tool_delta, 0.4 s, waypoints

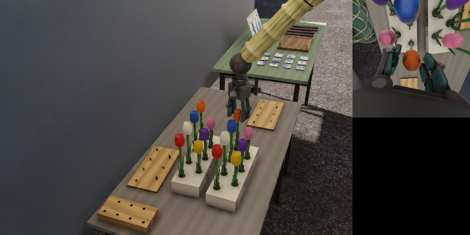R 221 798 1282, 0 100 0, -70 0 71, 56. Base. Camera 1043, -3 53 85, 100 5 0

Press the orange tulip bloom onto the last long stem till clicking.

R498482425500500500500 B500500499
